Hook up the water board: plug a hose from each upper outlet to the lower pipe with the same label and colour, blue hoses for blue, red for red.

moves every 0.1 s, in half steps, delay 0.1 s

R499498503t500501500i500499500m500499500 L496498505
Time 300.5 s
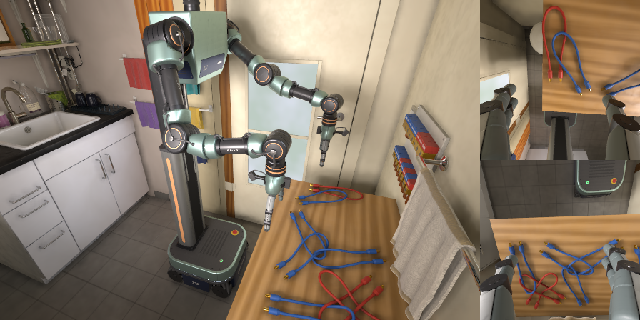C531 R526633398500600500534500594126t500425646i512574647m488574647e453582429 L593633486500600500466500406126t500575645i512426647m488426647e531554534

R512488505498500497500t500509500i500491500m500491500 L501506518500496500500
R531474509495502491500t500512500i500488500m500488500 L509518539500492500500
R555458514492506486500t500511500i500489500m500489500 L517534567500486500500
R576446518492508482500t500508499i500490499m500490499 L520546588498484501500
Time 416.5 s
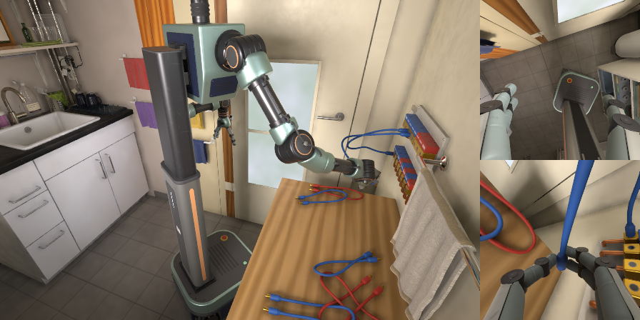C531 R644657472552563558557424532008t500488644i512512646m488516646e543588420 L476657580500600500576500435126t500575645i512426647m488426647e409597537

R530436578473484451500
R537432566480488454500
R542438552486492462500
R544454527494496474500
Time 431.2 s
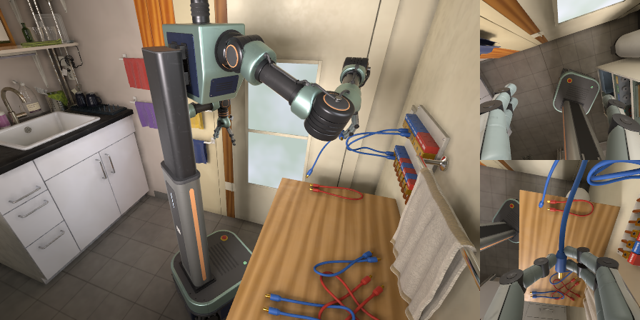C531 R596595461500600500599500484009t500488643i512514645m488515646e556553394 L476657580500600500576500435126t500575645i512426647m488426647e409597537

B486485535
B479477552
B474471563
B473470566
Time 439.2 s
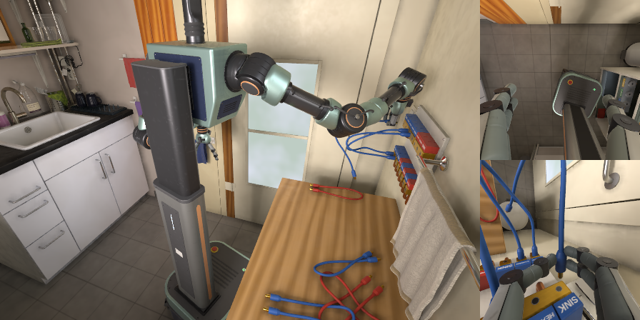C531 R664599501518585550523447582010t500487643i512514646m488515646e586572435 L449670556500600500592500460126t500575645i512426647m488426647e397611496

hold
hold
hold
hold
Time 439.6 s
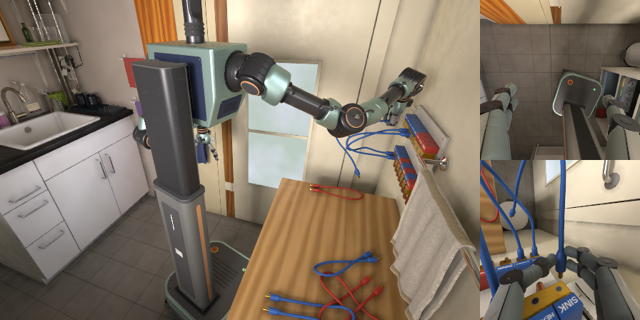C531 R664599501518585550523447582010t500487643i512514646m488515646e586572435 L449670556500600500592500460126t500575645i512426647m488426647e397611496

hold
hold
hold
R504498495
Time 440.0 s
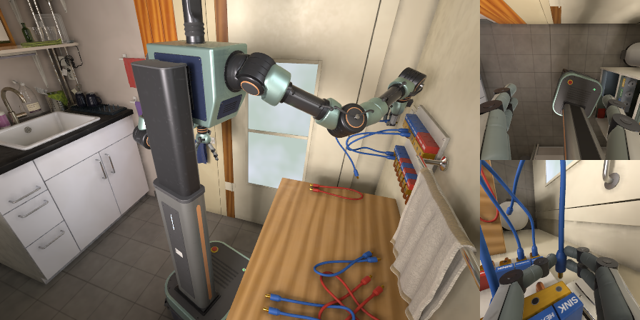C531 R664599501518585550523447582010t500487643i512514646m488515646e586572435 L449670556500600500592500460126t500575645i512426647m488426647e397611496

R513498490501500497500
R519498489
R519496489498500497500
R515496491499500498500
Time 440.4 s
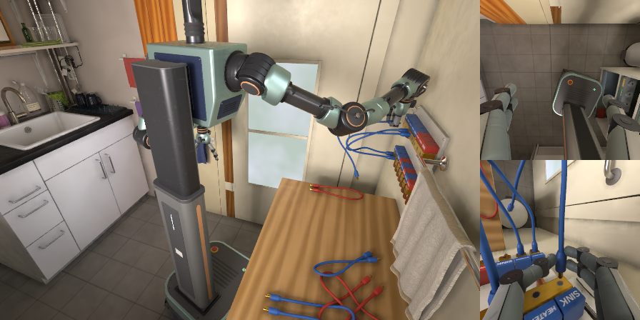C531 R667600499519585550523447582010t500487643i512514646m488515646e587571436 L449670556500600500592500460126t500575645i512426647m488426647e397611496

R512496493
R512496493499502498500
R512498493t500523487i500481491m500478490
R518496492500502496500t500526485i500478490m500476489
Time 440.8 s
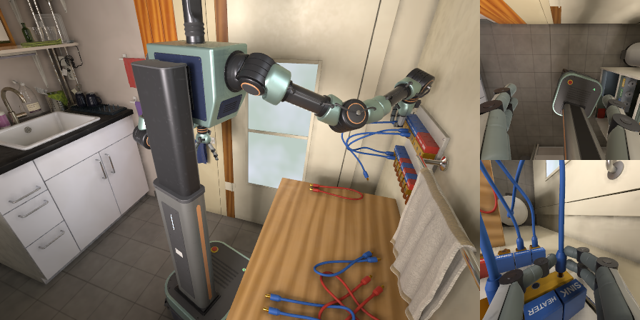C531 R670600498520585549522447582010t500487643i512514646m488515646e588570438 L449670556500600500592500460126t500575645i512426647m488426647e397611496

R526496489500502496500t500529483i500476488m500473487
R530498487500504496500t500531481i500474487m500472486
R528498488
R531498486499504494500
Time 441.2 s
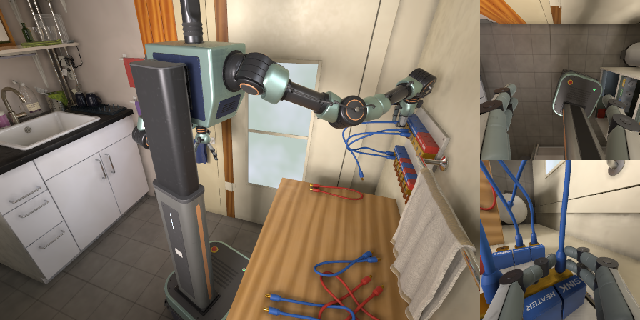C531 R672600497521585549522447582009t500488643i512514646m488514646e588568441 L448671557500600500592500460126t500575645i512426647m488426647e397611496

R535498484
R535500484
R533500485
R520498490499502498500
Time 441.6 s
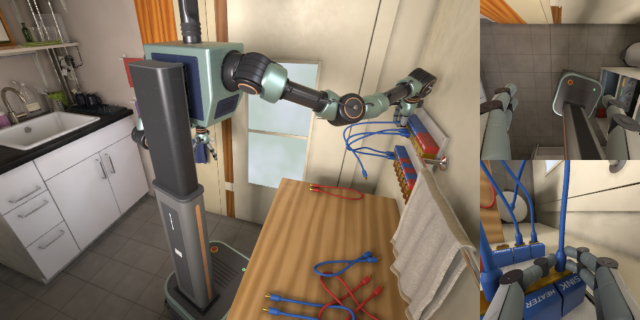C531 R673600497522585548522447582009t500487643i512514646m488514646e589567442 L447671557501600500592499460126t500575645i512426647m488426647e397611496

R504496495500500500500
R496496498501498502500
R492496498502498503500
R490496499
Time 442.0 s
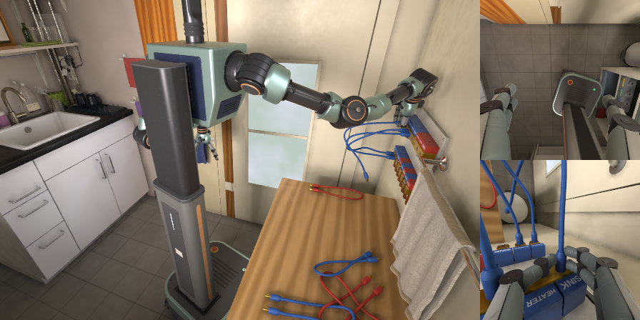C531 R673600497520585549522447582009t500488643i512514646m488514646e589568440 L449670556500600500592500460126t500575645i512426647m488426647e397611496

hold
hold
hold
hold
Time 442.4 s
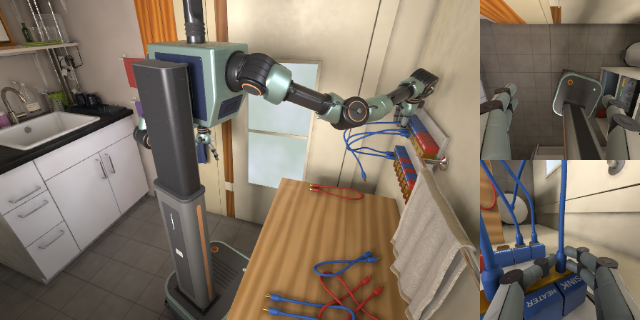C531 R673600497520585549522447582009t500488643i512514646m488514646e588568440 L449670556500600500592500460126t500575645i512426647m488426647e397611496

hold
hold
hold
hold
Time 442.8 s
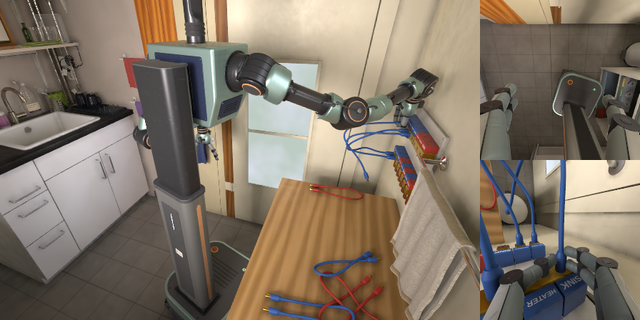C531 R673600497520585549522447582009t500488643i512514646m488514646e588568440 L449670556500600500592500460126t500575645i512426647m488426647e397611496

hold
hold
hold
hold
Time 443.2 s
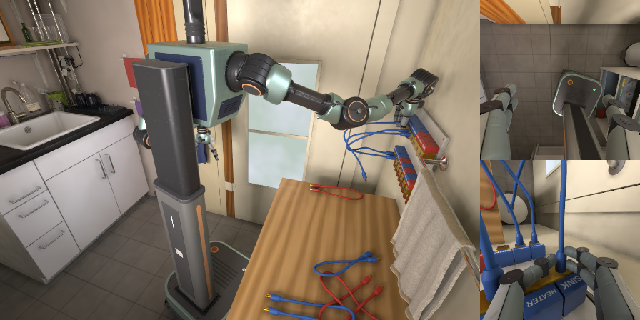C531 R673600497520585549522447582009t500488643i512514646m488514646e588568440 L449670556500600500592500460126t500575645i512426647m488426647e397611496

hold
hold
hold
hold
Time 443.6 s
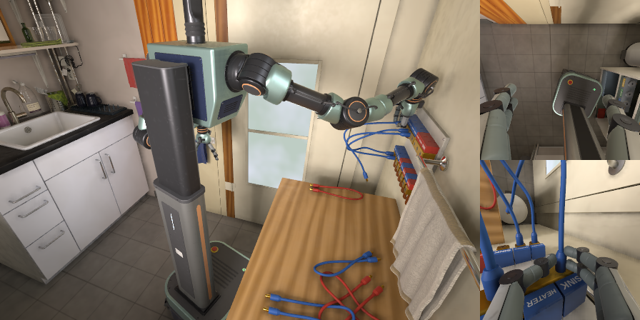C531 R673600497520585549522447582009t500488643i512514646m488514646e588568440 L449670556500600500592500460126t500575645i512426647m488426647e397611496

hold
hold
hold
hold
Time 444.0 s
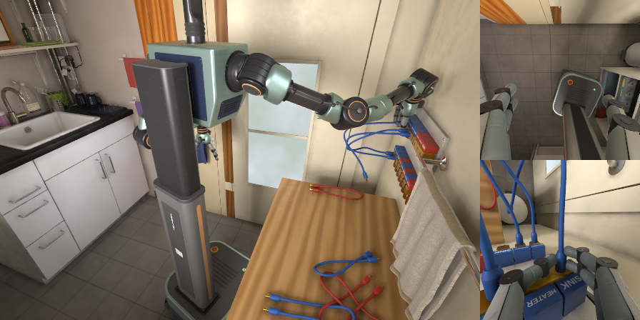C531 R673600497520585549522447582009t500488643i512514646m488514646e588568440 L449670556500600500592500460126t500575645i512426647m488426647e397611496

hold
hold
hold
hold
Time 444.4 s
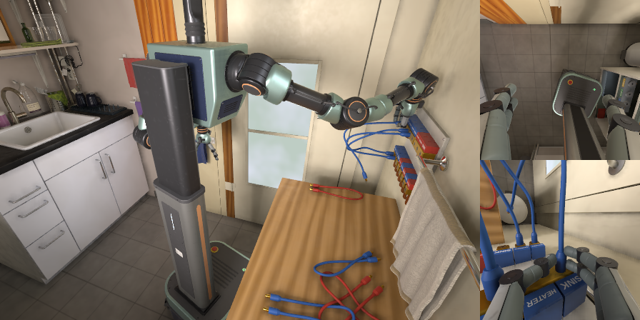C531 R673600497520585549522447582009t500488643i512514646m488514646e588568440 L449670556500600500592500460126t500575645i512426647m488426647e397611496

hold
hold
hold
hold
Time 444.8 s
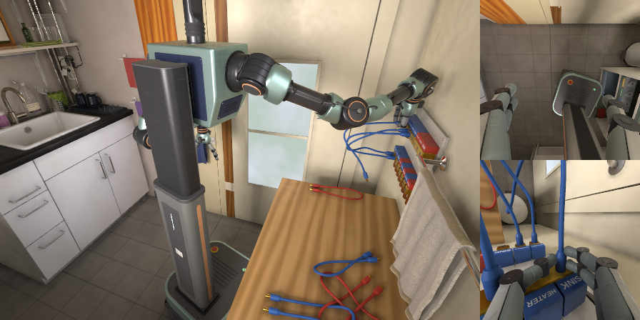C531 R673600497520585549522447582009t500488643i512514646m488514646e588568440 L449670556500600500592500460126t500575645i512426647m488426647e397611496

hold
hold
hold
hold
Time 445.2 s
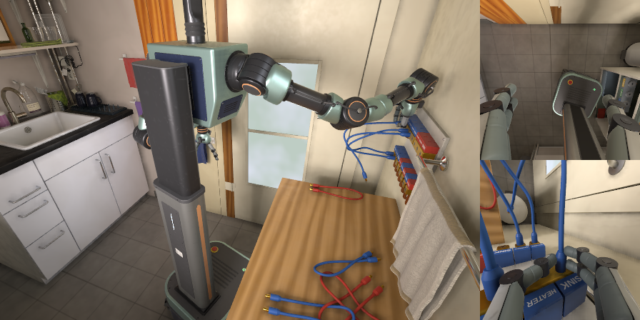C531 R673600497520585549522447582009t500488643i512514646m488514646e588568440 L449670556500600500592500460126t500575645i512426647m488426647e397611496

hold
hold
hold
hold
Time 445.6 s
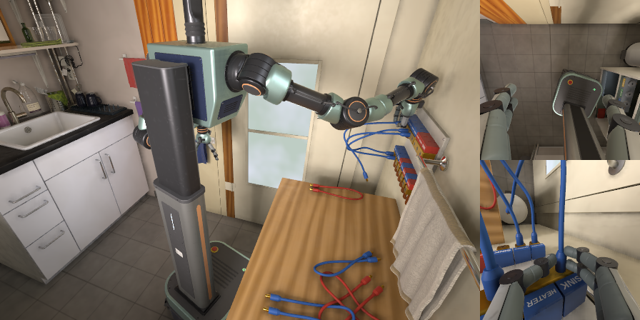C531 R673600497520585549522447582009t500488643i512514646m488514646e588568440 L449670556500600500592500460126t500575645i512426647m488426647e397611496

hold
hold
hold
hold
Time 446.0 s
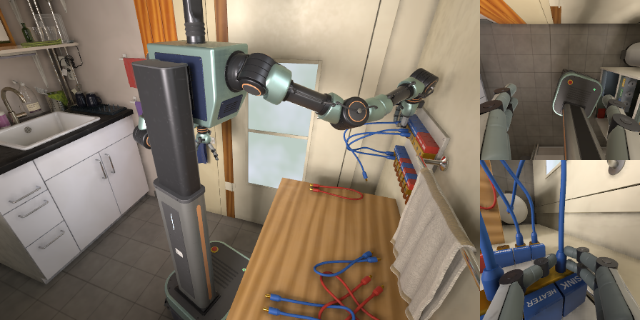C531 R673600497520585549522447582009t500488643i512514646m488514646e588568440 L449670556500600500592500460126t500575645i512426647m488426647e397611496

hold
hold
hold
hold
